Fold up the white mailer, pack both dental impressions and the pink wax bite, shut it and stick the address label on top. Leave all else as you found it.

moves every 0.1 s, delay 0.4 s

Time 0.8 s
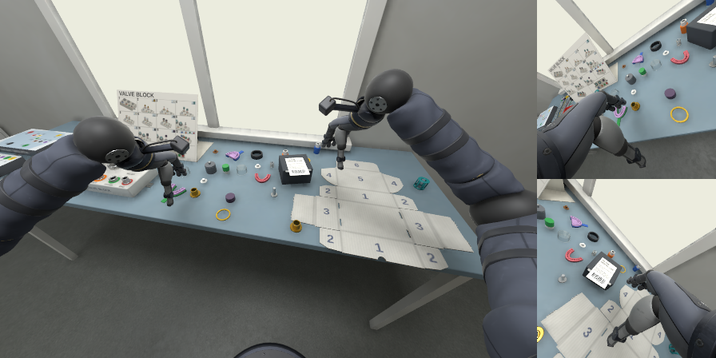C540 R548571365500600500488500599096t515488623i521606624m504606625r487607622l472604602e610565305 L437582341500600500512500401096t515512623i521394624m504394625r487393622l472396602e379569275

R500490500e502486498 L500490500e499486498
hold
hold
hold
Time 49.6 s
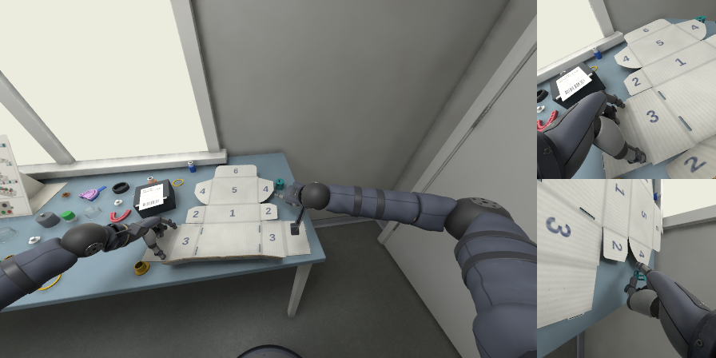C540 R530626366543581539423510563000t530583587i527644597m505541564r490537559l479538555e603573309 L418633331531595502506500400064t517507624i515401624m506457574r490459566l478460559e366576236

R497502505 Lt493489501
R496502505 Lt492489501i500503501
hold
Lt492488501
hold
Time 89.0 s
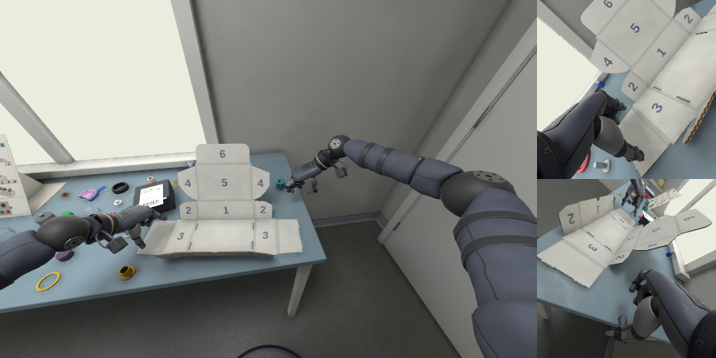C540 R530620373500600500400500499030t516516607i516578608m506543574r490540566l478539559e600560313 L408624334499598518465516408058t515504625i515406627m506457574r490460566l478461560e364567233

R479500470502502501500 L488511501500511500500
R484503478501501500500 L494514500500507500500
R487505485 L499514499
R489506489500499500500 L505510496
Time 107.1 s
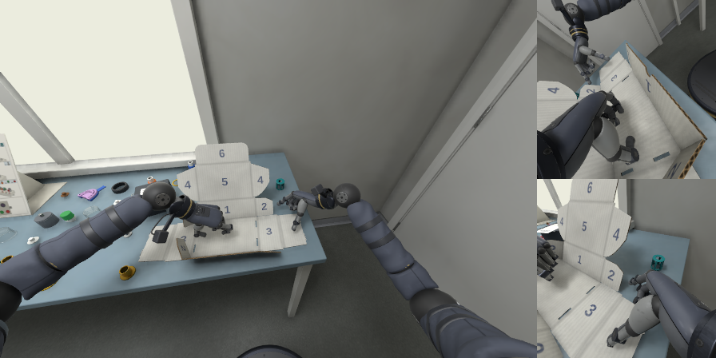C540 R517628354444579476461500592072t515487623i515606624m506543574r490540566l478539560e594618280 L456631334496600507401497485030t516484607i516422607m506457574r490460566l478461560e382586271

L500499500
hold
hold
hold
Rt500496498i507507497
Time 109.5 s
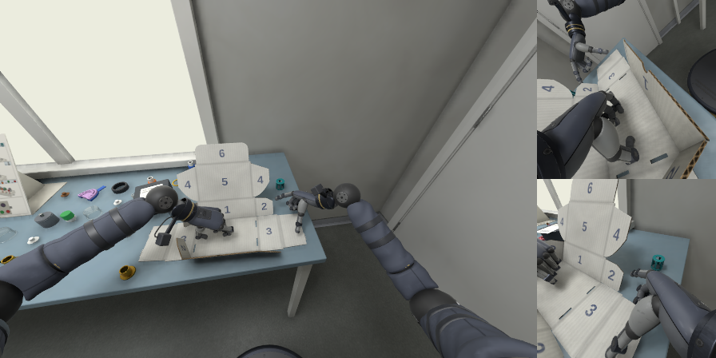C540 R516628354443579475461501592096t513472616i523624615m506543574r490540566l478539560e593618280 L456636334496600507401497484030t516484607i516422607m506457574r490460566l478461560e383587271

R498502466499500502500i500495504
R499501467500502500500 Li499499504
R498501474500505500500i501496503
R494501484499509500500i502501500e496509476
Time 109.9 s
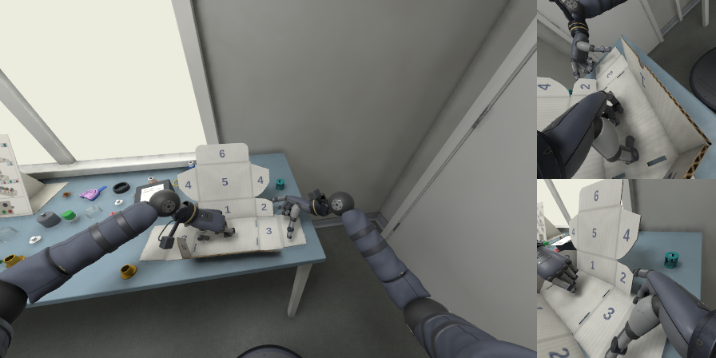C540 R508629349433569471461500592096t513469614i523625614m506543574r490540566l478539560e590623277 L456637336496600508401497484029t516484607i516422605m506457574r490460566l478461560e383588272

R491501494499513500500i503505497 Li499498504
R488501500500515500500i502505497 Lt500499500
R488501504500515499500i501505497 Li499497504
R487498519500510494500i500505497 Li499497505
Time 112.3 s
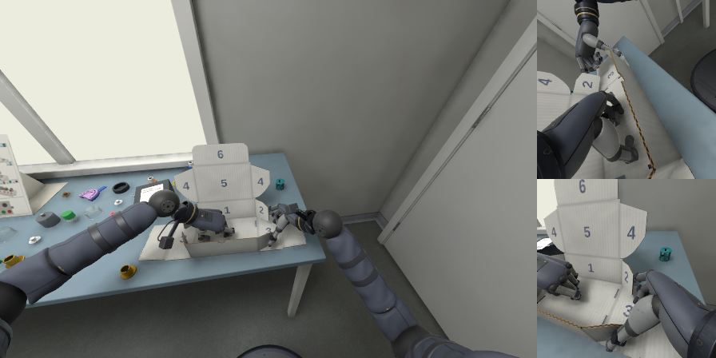C540 R500627342435575492488500599061t515495625i516598626m506543572r490540565l479539558e580630267 L457637336498600509401499484027t516483607i516425606m506457574r490460566l478461560e383588271

R498501502500500498500t501496499i500504499m500500497r500500497l500500498
R499501502500500498500t501500499i501500499m500500497r500501498l500501498 Li497484505
R499502502500500498500t501508497i501492497m500501498
R498502503500500498500t501511497i501490497r499501499l500501499 Lt503506501
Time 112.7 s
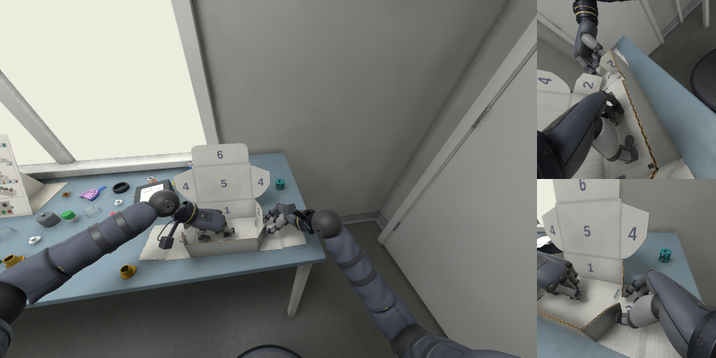C540 R500627342436577493488499599019t515523627i516570628m506544569r490540561l479539556e580630268 L457637336498600509401499484027t515483607i516425606m506457574r490460566l478461560e383588271

R498501503501500498500t501510497i501491497m500501499r499501499l500501499 Li497483505
R498500502m500500498r500501498l500501498
R498500502500500498500t501501499i500500499m500500498r500501498
R498501503500500498500t501499500i500503500r500501498 Lt503507501
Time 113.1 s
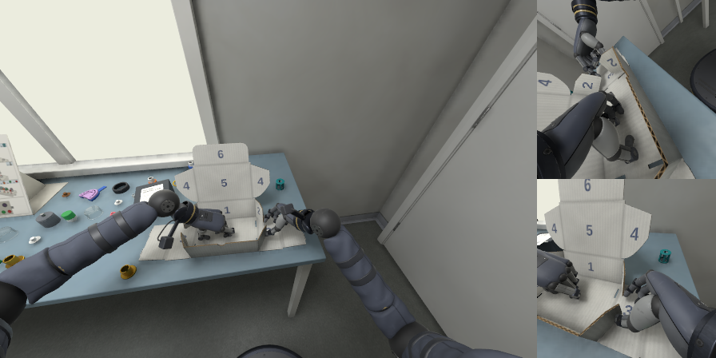C540 R500627342438578493488499599021t515521625i516571626m506544566r490541559l479540553e580630269 L457637336498600509401499484027t515483607i516424606m506457574r490460566l478461560e383588271

R498501503500500498500t500497501i499505501
R499501502500501498500t500497501 Lt503507500
R499501502501501498500i499503500m500501499 Lt503508500
R498502502501500498500t501498500i500502500r500501500
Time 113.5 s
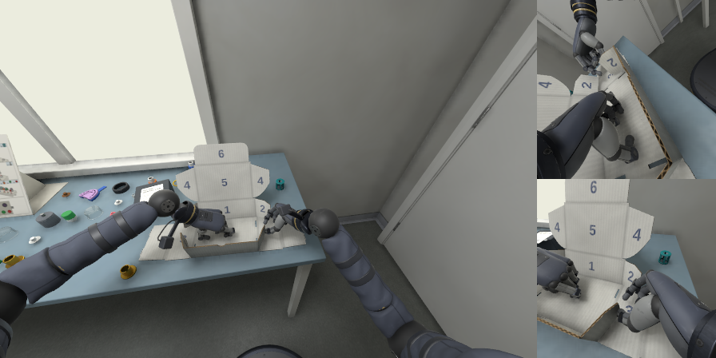C540 R499627342441580494487498599010t516529623i517563623m506544564r490542557l478541552e579629270 L457637336497600509401499484028t516483607i516423607m506457574r490460566l478461560e383588271

R497501502500500498500
R494501502500500496500t501498500i500501500
R485500501501500491500i500501500 L498520498t503508500
R477500500502501488500i500501500
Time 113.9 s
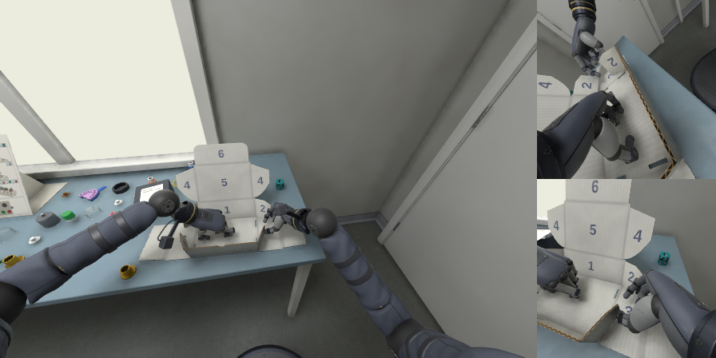C540 R499626342443582496488497599015t515526623i516568624m506545563r490542556l478542551e578629270 L457637336497600509401499484028t516483607i516423607m506457574r490460566l478461560e383588271

R472499500502501488500t501499500i500501500
R470500499502500491500e479494522
R470500499501500493500t501499500i500501500e486490524
R474501500500500495500e489490521 Lt503508499
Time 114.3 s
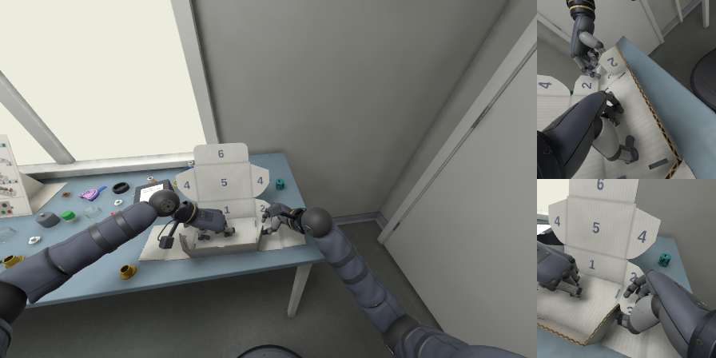C540 R496626341448586497488496599018t515525623i516569624m506545562r490543556l478542551e575629273 L457637336497600509401499484029t516483607i516423607m506457574r490460566l478461560e382588271

R484501501t501499500e493494512
R499502502499500500500e503499502
R519502505498500503500e518502494
R533503507497500506500e531502489
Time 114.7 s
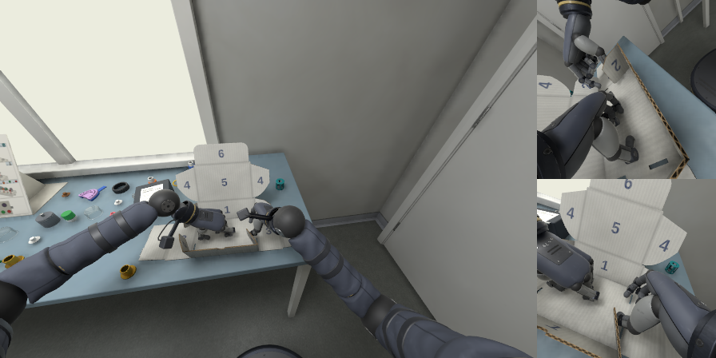C540 R484625340462592500488495599019t515524623i516571624m506545562r490543556l478542551e565626284 L457637336497600509401499484029t516484607i516422607m506457574r490460566l478461560e383588271

R539503507496499506500e537500487
R537504506496497505500t500499500
R530505506499494504500 Lt503508499
R524506505502490503500t499481501i499518500m500499503r500499502l500499501
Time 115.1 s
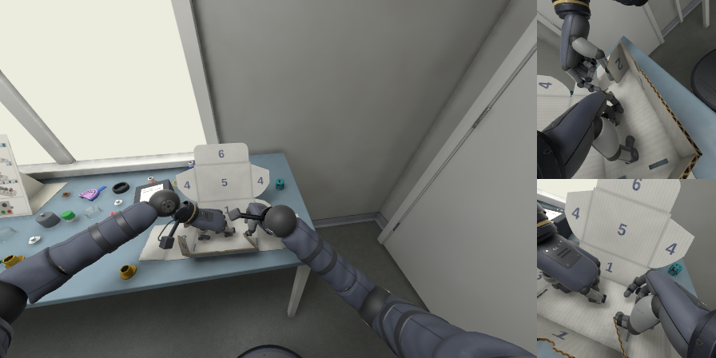C540 R485625340461592499488496599019t516524623i516571624m506545562r490543556l478542551e568625284 L457637336498600509401499484029t516484607i516422607m506457574r490460566l478461560e383588272

R521507504503487502500t499483498i499517498m500498512r500497510l501498508
R517507503503487501500t500492501i500507500m500498510r500497508l501498507
R509505503502492500500t500508500i500491499m500500504r500499503l501500503
Rt500497499i500502498m500500502r500500502l500500502
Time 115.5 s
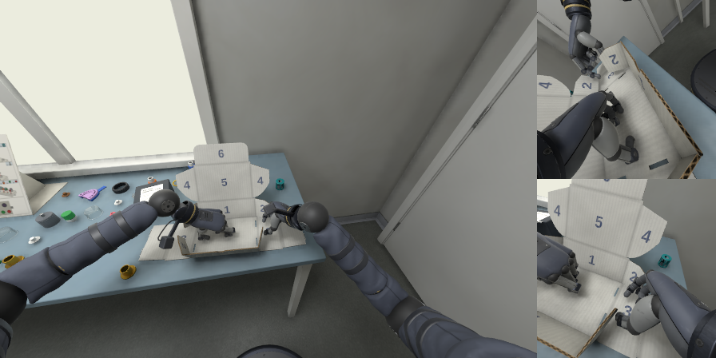C540 R501627342454589494482497598021t516522623i516571624m506545563r490543556l478541551e586624278 L457637336498600509401499484029t516484607i516422607m506457574r490460566l478461560e383588271

R499502502500500500500t500497500i500503500
Rt500501500i500499500m500500499r500501500l500499500
Rt500497498i499503499m500500501r500500501l500500501
Lt503508498i498486505
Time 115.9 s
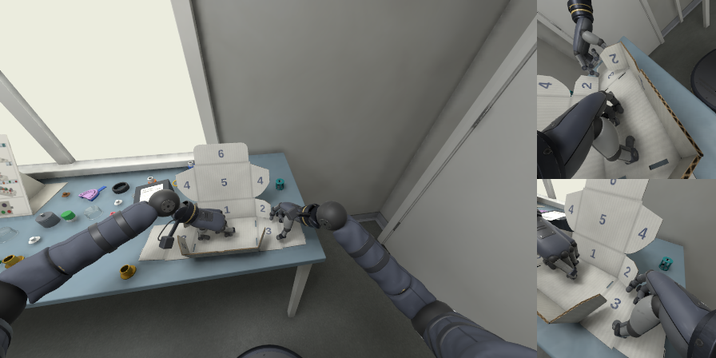C540 R507628342454588491468493594033t515513624i516579623m506544572r490540564l479540557e593621277 L457637336497600509401499484030t516484607i516422607m506457574r490460566l478461560e383588271

Rt501495498i500506499
R499502504t499498499
R499503505t500499500
hold
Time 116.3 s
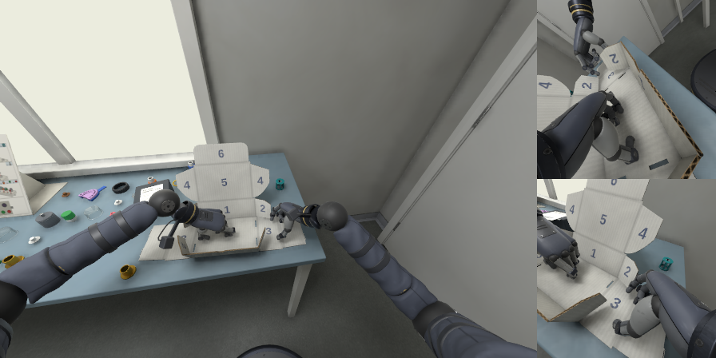C540 R507628342454588491468493594039t515510623i515584622m506543573r490540565l479539559e593621276 L457637336497600509401499484030t516484607i516422607m506457574r490460566l478461560e383588271

Rt499500500
hold
hold
R504502503503494498500t500503496i500493490
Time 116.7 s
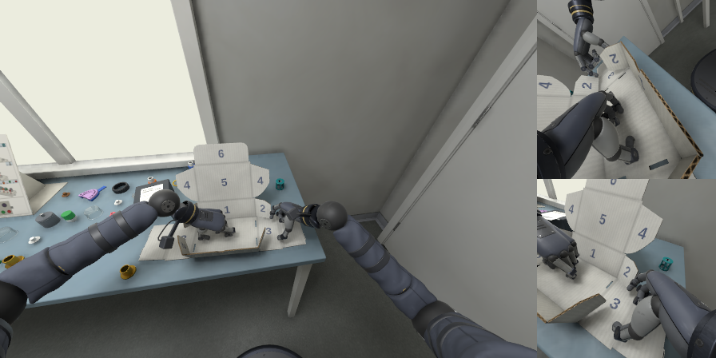C540 R507628343454588491468493594044t515506621i515588622m506543574r490540566l479539560e593621277 L457637336498600509401499484030t516484607i516422607m506457574r490460566l478461560e383588271

R510502504506488496500t502511487i501488486
R513502505507485495500t502511486i501489488
R513501505506484496500t501509490i501491495
R512501505506484496500t501508496i501492499
R512502505507485495500t501512499i501488500
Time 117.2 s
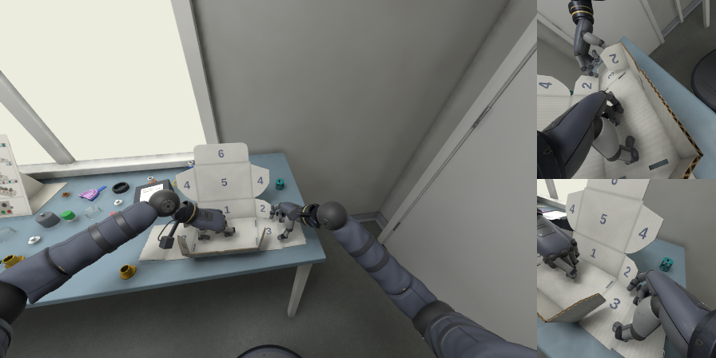C540 R507629343455589491465492593042t514507620i515585620m506543574r490540566l479539560e594620277 L457637336498600509401499484030t516484607i516422607m506457574r490460566l478461560e383588271

R512502505507485495500i501495500
R513502505507485496500i501495500
R513502505507485496500t500504500 Lt503506498
R512502504507485495500t500496499i501495498m500500499r500500499l500500499 Li498487505
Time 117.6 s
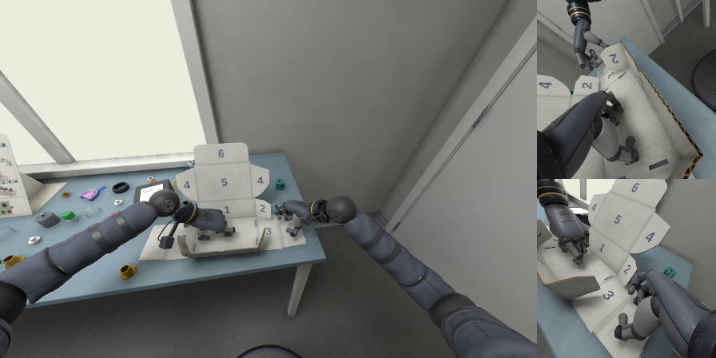C540 R513629344463593491444486582022t516520607i517571608m506543574r490540566l479539560e601614279 L457637336498600509401499484030t516485607i516422607m506457574r490460566l478461560e383588271

R512502504507485495500t500497500i500499500m500501500r499500500l501500500
R513501505507485495500t500499499i500498499
R513502505507485495500t501508497i501494497m500500498r500500498l500500498 Lt502506498
R512502504506484495500t500502500i500499500m500500501r501500500l500499500
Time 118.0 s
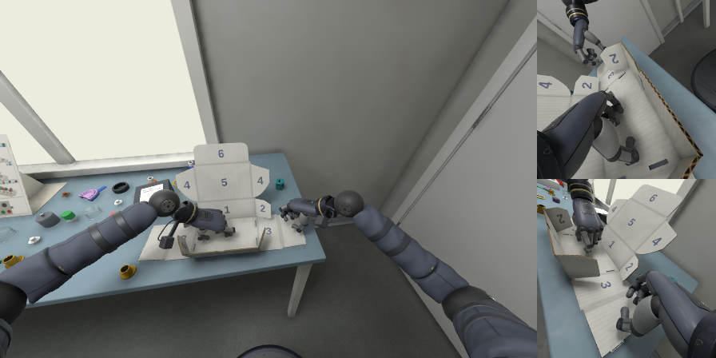C540 R519629345471595495427481565008t517530607i518564608m506543574r490540566l479539560e606609280 L457637336498600509401499484031t516485607i516422607m506457574r490460566l478461560e383588271

R512502504506484496500t500504499i500497499m500500499r500500499l500500499
R512502504506486496500t500499502i499504502m500500501r500500501l500500501
R507502504504491497500
Rr500500501
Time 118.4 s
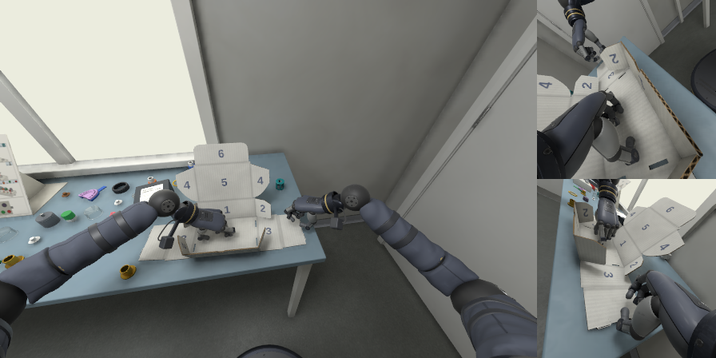C540 R526629346479598500411481542004t518532605i519558606m507544573r490540565l479539558e610604283 L457637336498600509401499484031t516485607i516422607m506457574r490460566l478461560e383588271

R499502502
Ri500501500
hold
hold
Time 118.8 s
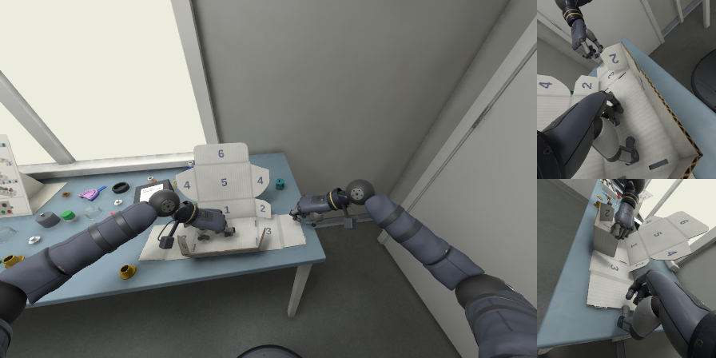C540 R530629347483599504405483526005t517532606i518561607m507544574r490540565l478539559e611603283 L457637336498600509401499484031t516485607i516422607m506457574r490460566l478461560e383588271

R496503504495506502500t500492501i499508500 Li498488505
R492504506490512504500t498486501i498515500
R490504507488514504500
R489504507487514504500t498491501
R489504507487513505500t499496500
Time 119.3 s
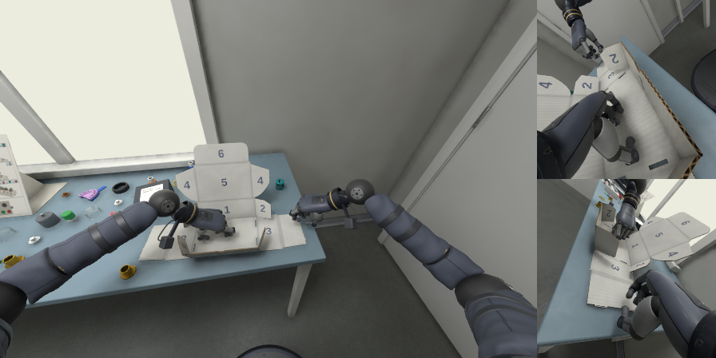C540 R530629347483599504405483526007t518532607i518563608m507544574r490540566l478539559e611603283 L457637336498600509401499484031t516485607i516422607m506457574r490460566l478461560e383588271

R490504507488513505500t500498499i500501500
R490503507488514505500
R489503507487514504500
R489503508487514504500
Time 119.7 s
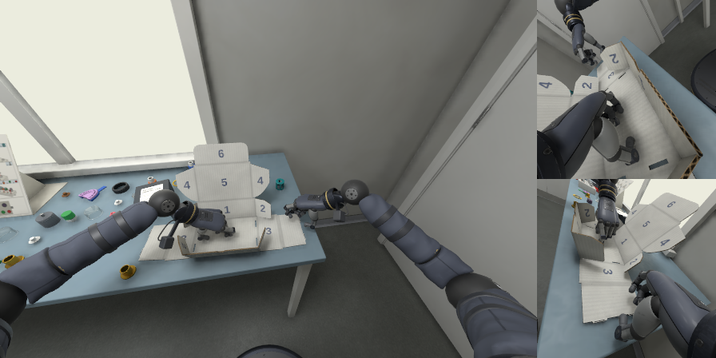C540 R525631349475596489415484550029t515516608i516577608m507544574r490540566l478539559e607605285 L457637336498600509401499484031t516485607i516422607m506457574r490460566l478461560e383588271

R489503508488514504500
R489503507488514505500
R488503507488513505500
R486503507489514506500
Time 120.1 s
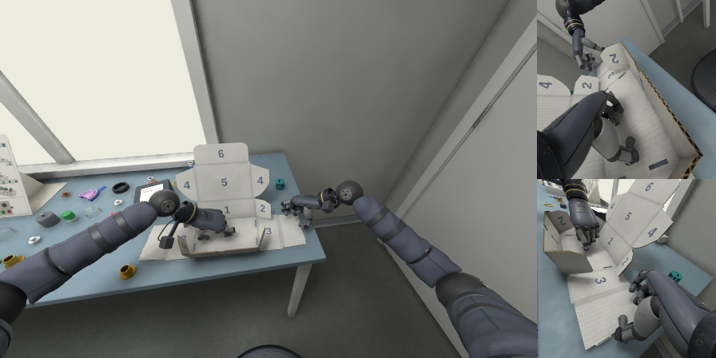C540 R520631350466591477428490569030t516516607i516578608m507544574r490540566l478539559e604608286 L457637336498600509401499484031t516485607i516422607m506457574r490460566l478461560e383588271

R483503506491514507500 Li498489505
R479503504493514508500
R476503504494513509500
R472505504496511508500
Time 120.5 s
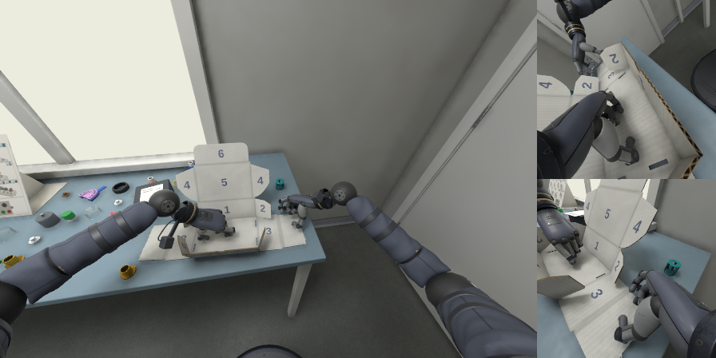C540 R516631352456585471442497581030t516516607i516578608m507544574r490540566l478539559e601609287 L457637336498600509401499484031t516485607i516422607m506457574r490460566l478461560e383588271

R471505502497509506500
R475501493499508501500 Lt501506499
R480497484501507496500
R482495483503505490500
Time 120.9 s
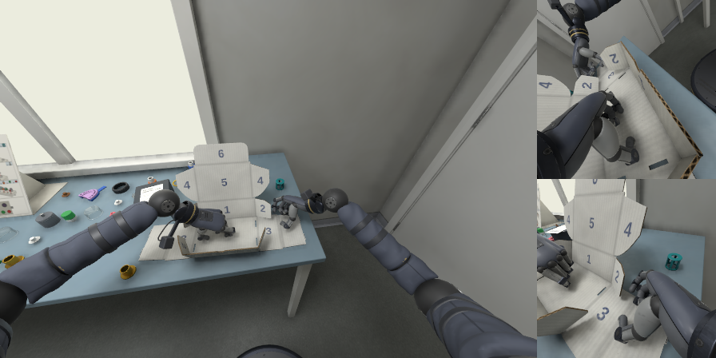C540 R506632353440575473459500591030t516516607i516578608m507544574r490540566l478539559e596614285 L457637336498600509401499484031t516485607i516422607m506457574r490460566l478461560e383588271

R481496487504502487500
R477498493504501485500
R474501495504500486500
R472504497502499490500i500499500
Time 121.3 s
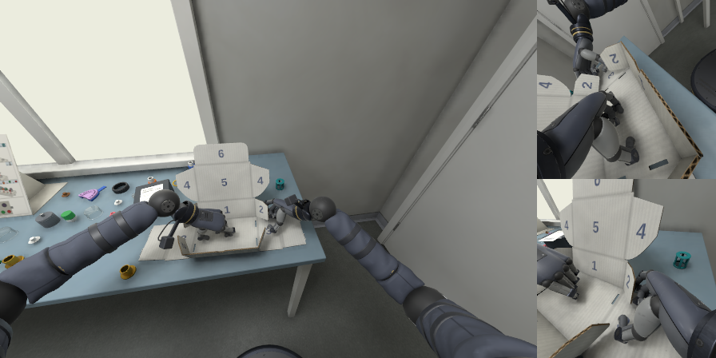C540 R497631348438576480469500595030t516516607i516578608m507544574r490540566l478539559e590619282 L457637336498600509401499483031t516485607i516422607m506457574r490460566l478461560e383588271

R473506499t500494501
R483506501t500493501
R496504502
R515502499500498499500t499496500
